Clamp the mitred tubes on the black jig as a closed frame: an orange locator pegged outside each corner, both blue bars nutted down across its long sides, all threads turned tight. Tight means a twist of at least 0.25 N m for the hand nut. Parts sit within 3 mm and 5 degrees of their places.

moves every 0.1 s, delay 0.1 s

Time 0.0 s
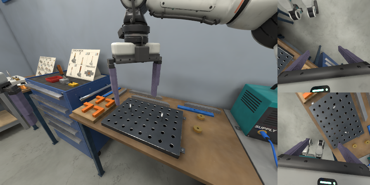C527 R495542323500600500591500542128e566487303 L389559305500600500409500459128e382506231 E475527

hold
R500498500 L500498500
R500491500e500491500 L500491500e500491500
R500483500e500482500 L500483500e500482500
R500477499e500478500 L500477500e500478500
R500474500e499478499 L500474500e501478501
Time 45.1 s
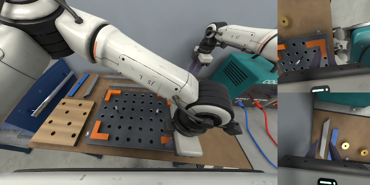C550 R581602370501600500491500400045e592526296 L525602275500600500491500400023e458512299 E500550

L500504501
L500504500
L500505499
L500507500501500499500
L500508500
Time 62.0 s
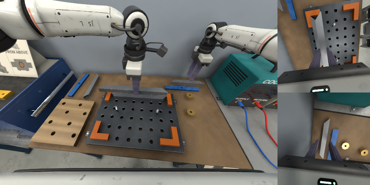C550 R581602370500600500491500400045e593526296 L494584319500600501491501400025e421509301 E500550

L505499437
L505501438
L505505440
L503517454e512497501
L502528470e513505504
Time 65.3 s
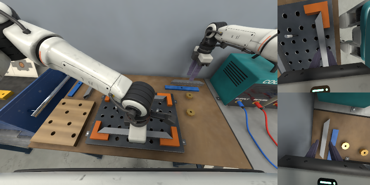C550 R581602370501600500491500400045e593526296 L496609283500600501491501400025e429515303 E500550

hold
hold
hold
L500500500
hold
R500504500 L500495500
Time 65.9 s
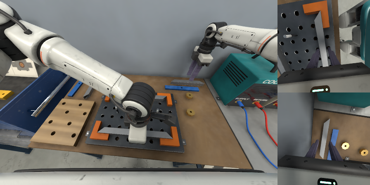C550 R581602370501600500491500400045e593526296 L496609283499600501491500400037e429515304 E500550

R499510499 L500487500
R499516499499501501500 L499475501500499500500
R500520500 L498463503500497500500
R499520500 L490461511500493500508e477479490
R499517500 L476470525500488500500e465486488
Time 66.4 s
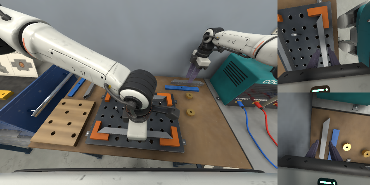C550 R581609370500600499490499401045e592530297 L495596284500600501495501400037e423507300 E500550

R499513500 L464483536499483500500e456496487
R500509501 L458494542499479500500e455503486
R500506500500500500460 L457499545500476500500
R500503500500500500460 L456500545500475501500
R501500500501500500460 L456500545500474501500
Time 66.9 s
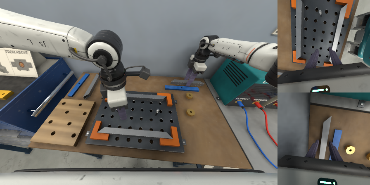C550 R580615370500600499490499401044e591533297 L475590305500600500531500405045e400509293 E500550

R501500500501500500466 L457501546501472501500
R500500500500500500500 L456501545501472501500
L456500545501472501500e486503491
L456500546501472501500e491502494
L457500546501472501500
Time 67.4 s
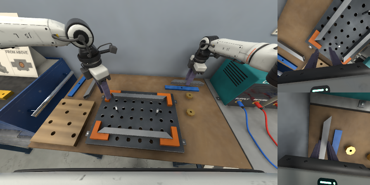C550 R581615370500600500490500401025e592533297 L451590330500600499575500434045e390512287 E500550

L457500545500473500500
L457500545501475500500
L456501546501477501500
L457501546501479501500
L465509538501483501500
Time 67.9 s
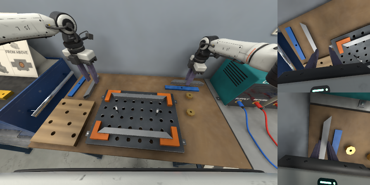C550 R581615370500600500490500400025e592533297 L427590355501600499597499476045e392517290 E500550

L477523526501488501500
L488530515501493501500
L496527506
L500517502
L501507501
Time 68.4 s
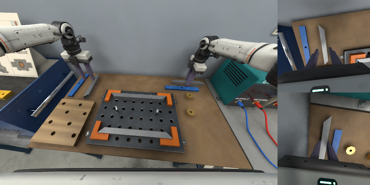C550 R581615370500600500490500400025e592533297 L418602364500600499600499492045e395524294 E500550

hold
hold
hold
R500492500
R500482500
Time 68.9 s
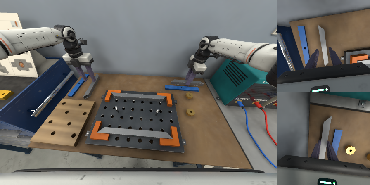C550 R580614370500600500490500400025e592532297 L418603365500600499600500492045e395524294 E500550

R499468499
R497458495500499500500e505475495
R492455489500493500500
R486459480499485500500
R477469469499477500500
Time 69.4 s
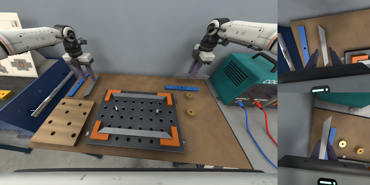C550 R577594365500600500501500400025e597520293 L418603365500600499600500492045e395524294 E500550

R469478460500472500500
R465488454500468500500
R464496452499465500500
R463500451498463500500
R463500451498462500500e507495492
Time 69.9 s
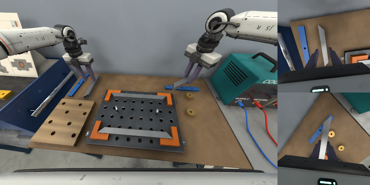C550 R559588341501600501559500419025e607515283 L418603365500600499600500492045e395524294 E500550

R462500451499462500500e503494495
R463500451499463501500e500496498
R462500452499465501500e496496502
R463501453499468500500
R468508458499474500500
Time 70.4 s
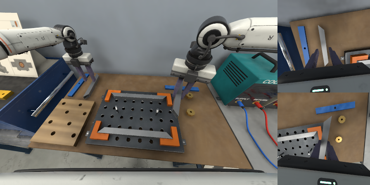C550 R539589315501600501596499473025e606512283 L418603365500600499600500492045e395524294 E500550

R474516466499481501500
R485519481499489501500
R494517493
R498510499
hold
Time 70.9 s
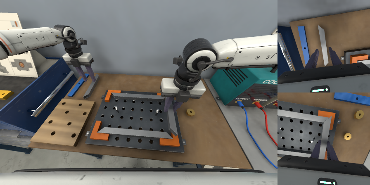C550 R532597306500600501600500492025e603515287 L418603365500600499600500492045e395524294 E500550

hold
R500499500
R500500500
R500503500
R500506499499500500500
R500508499
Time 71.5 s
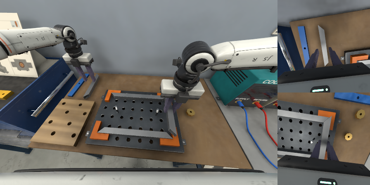C550 R532598306500600500600500492025e603516287 L418603365500600499600500492045e395524294 E500550

R500508500
R500506500
R500504500
hold
R500500500
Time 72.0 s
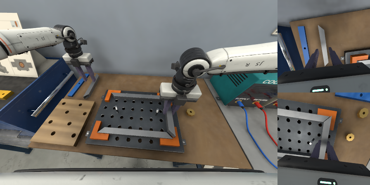C550 R532602306500600500600500492025e603518288 L418603365500600499600500492045e395524294 E500550

hold
hold
R500499500500501500500
Re498497500
hold
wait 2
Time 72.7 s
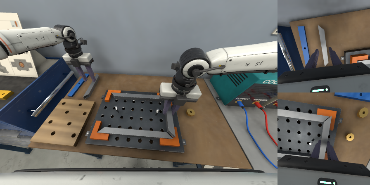C550 R532602306500600500600500491025e603517288 L418603365500600499600500492045e395524294 E500550

R499501499501499500500
R499503499
R498502499
R497501500
R498502500
R499504500
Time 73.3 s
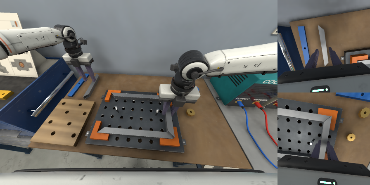C550 R531603306500600501600500492025e602517289 L418603365500600499600500492045e395524294 E500550

R500506500
R500508500
R500509500
R500508500
R500505500
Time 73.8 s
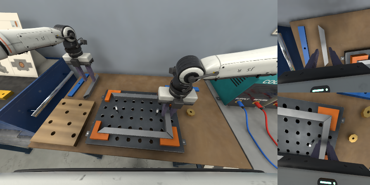C550 R531607306500600500600500492025e601520289 L418603365500600499600500492045e395524294 E500550

R500503500
hold
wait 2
R500501500501500500512
hold
hold
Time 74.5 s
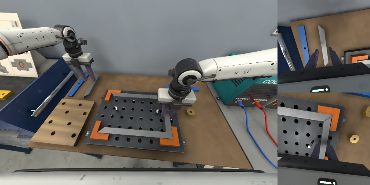C550 R531609306500600500600500492025e601520290 L418603365500600499600500492045e395524294 E500550

hold
R500500500501500500500
hold
R500495500 L500503500
R500487500 L501510500
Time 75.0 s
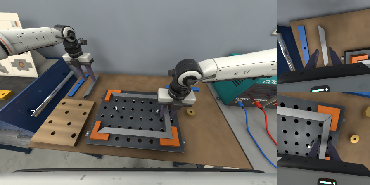C550 R531607305500600500600500492037e601520290 L418604365500600499600500492045e395524294 E500550

R500474500 L502516500501500500500
R500461500e502479492 L501518500
R507460508500505500513e505480489 L500518499
R517470524500514500500e508489489 L500516499
R527483538499526500500e511497490 L501512501
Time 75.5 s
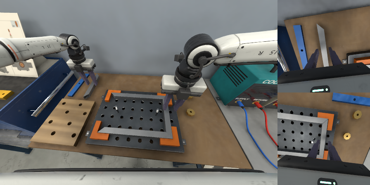C550 R534591310500600501598500482050e604512285 L418612365500600500600500492045e395528295 E500550

R533493546499538500500e509501493 L501508501
R535499548500545500500e505503497 L500505500500500500460
R535501547501547500500e501503500 L500503500500500500460
R534501547501548499500e498501502 L500501500500500500460
R535501548500548499500 L500500500500500500463
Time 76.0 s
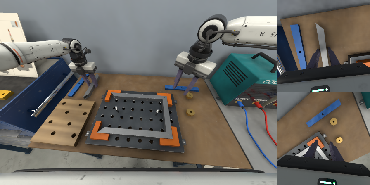C550 R554589338500600500546500411050e606513283 L418615365500600500600500492025e396529295 E500550

R535500549501546500500
R535501549501542500500
R529510540501532499500
R518525525501517499500
R508532513501506499500
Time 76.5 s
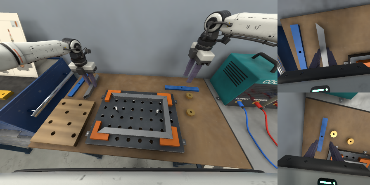C550 R568594357500600499492499400050e600518290 L418615365500600500600500492025e396529295 E500550

R503528505
R500518501
R500508499501500500500
hold
hold
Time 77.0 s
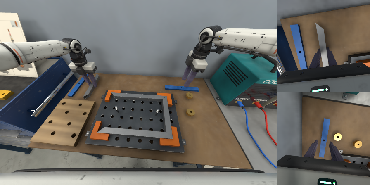C550 R569602358500600500491500400050e600522291 L418615365500600500600500492025e396529295 E500550

hold
L500491500
L500480500
L501466499e499480497
L504457495
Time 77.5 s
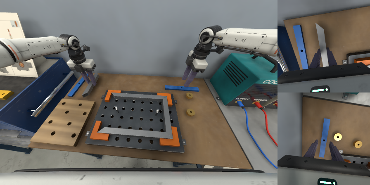C550 R569602358500600500491500400050e600522291 L419607364500600500600500492025e395525294 E500550

L512457484
L521466471
L529481459
L534493451
L537499448
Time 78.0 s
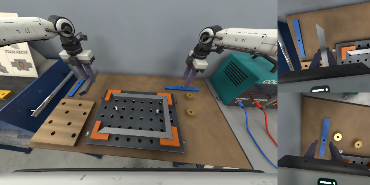C550 R569602358500600500491500400050e600522291 L431593347500600501600500492025e387515286 E500550

L538499448
L537499448e498490494
L537500448e503489498
L536501450
L533503456
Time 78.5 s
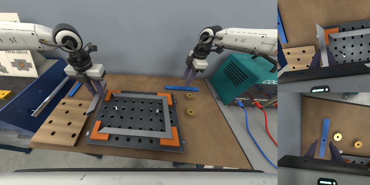C550 R569602358500600500491500400050e600522291 L450593320500600501600500492025e386510283 E500550

L521509472
L509514488
L502511497
L501504499499500500500
hold
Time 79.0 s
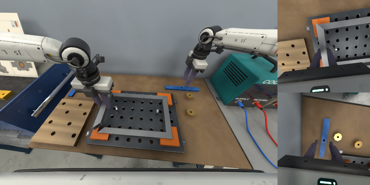C550 R569602358500600500491500400050e600522291 L456598312500600500600500492025e388511285 E500550

hold
L500502500
L500505499
L501507499501501500500
L501507499
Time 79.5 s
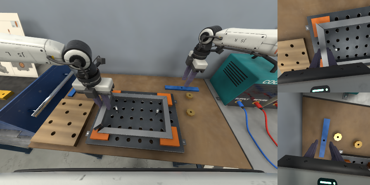C550 R569602358500600500491500400050e600522291 L456600312500600500600500491025e389512286 E500550

L500505500
L500503500
hold
L500500500
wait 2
L500501500499499500500
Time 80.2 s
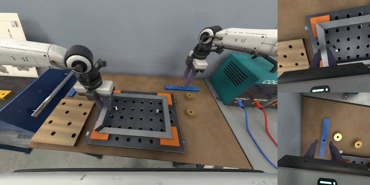C550 R569602358500600500491500400050e600522291 L456602312500600500600500491025e389512286 E500550

L500503500
L502503499
L503501499
L502501500
L501503500
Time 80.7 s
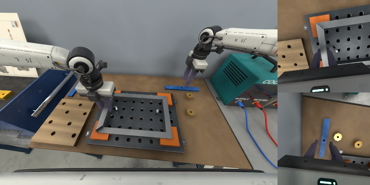C550 R569602358500600500491500400050e600522291 L457603312500600500600500492025e390513287 E500550

L500507500
L500509499
L500509499
L500508500e501501501
L500505500e502500501
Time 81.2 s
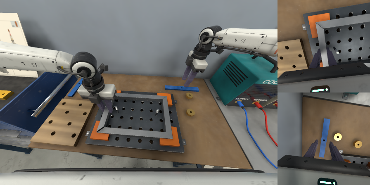C550 R569602358500600500491500400050e600522291 L457608312500600500600500492025e390515288 E500550

L500503500e500499500
hold
hold
hold
L500500500500500500512
hold
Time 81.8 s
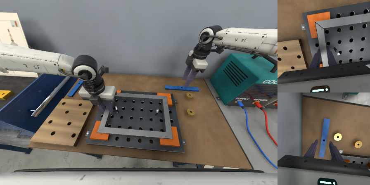C550 R569602358500600500491500400050e600522291 L457609312500600500600500492025e390515289 E500550

hold
hold
hold
hold
R499504500 L500495500
R499511500 L500487500
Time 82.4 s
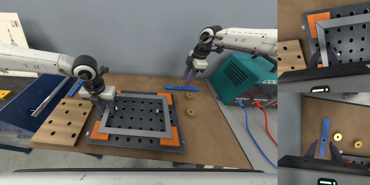C550 R569602358500600500491500400050e600522291 L457609312500600500600500492037e390514288 E500550

R499517500e498504502 L495477504500500500513
R499520500 L487468511
R499519500 L476470522500501500500
R500516500 L463484533
R500513500 L455495540499501500500
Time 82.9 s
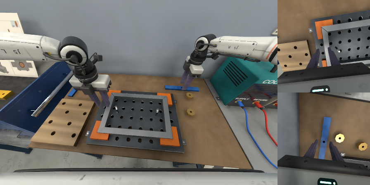C550 R569612358500600500491500400050e599526292 L449596319500600500600500491045e384512282 E500550

R500509500 L452500542499502500500
R500506500500500500460 L452500542500502501500
R500503500500500500460 L452500542501502501500e499505501
R500501500500500500460 L452501543501502501500e503503504
L452501543501502501500
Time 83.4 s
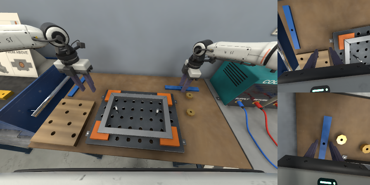C550 R569615358500600500491500400049e599527292 L423595341501600499599499488050e381516281 E500550

R500500500500500500461 L452501543501502501500
L452500543
L456504540501501501500
L463510534501502501500
L472515526
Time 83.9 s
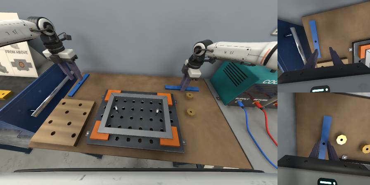C550 R569615358500600500491500400030e599527292 L398596363501600499599499485050e391523291 E500550

L484518515
L495517506
L500510502
hold
hold
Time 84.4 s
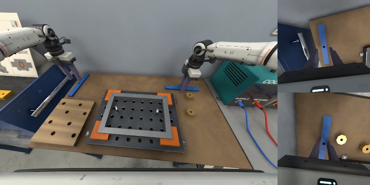C550 R569615358500600500491500400030e599527292 L392603369500600499599500484050e395528294 E500550

hold
R500492500
R500482500
R498467499
R495456496500499500500
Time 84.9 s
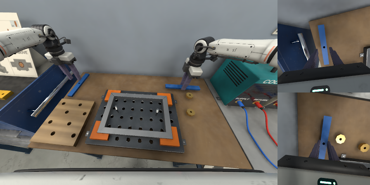C550 R568609357500600500491500400030e600524291 L392603369500600500599500484050e394528294 E500550

R490454491500492500500
R484458484500484500500
R474467473500475500500e505481491
R466476465500468500500e505483491
R461486459499463500500e503489494
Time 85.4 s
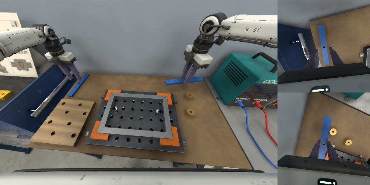C550 R557590346501600501527501404030e603514287 L392603369500600500599500484050e395528294 E500550

R459494457499460500500e500494498
R458499457499458500500e497497501
R458498457499458500500e493496504
R458498457499459500500e489496507
R458498458499462500500e485495509
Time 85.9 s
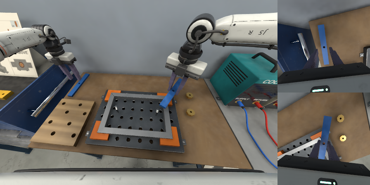C550 R535588323501600501587500451030e600511288 L392603369500600500599500484050e395528294 E500550

R461499460499468500500e483496510
R466498465500475501500e481497510
R475498475499483501500e486496507
R485498485499491501500
R493498493500496500500
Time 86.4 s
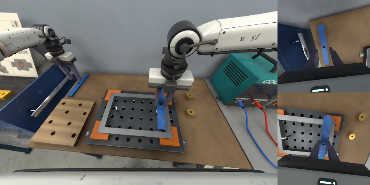C550 R519588307500600500600500490030e592509292 L392603369500600500599500484050e395528294 E500550

R498499498500499500500
hold
R500498500
R500499500
R499502500
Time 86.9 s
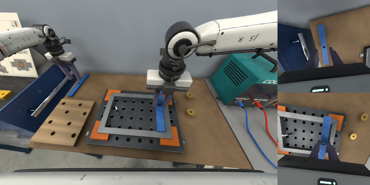C550 R519588307500600500600500491030e592509292 L392603369500600500599500484050e395528294 E500550

R499506499
R499508499
R500507500
R500505500
R500503500
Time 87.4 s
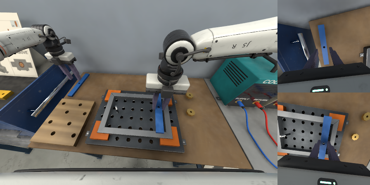C550 R519593307500600500600500491030e591511293 L392603369500600500599500484050e395528294 E500550

R500501499
hold
hold
hold
R500498501500500501500
hold
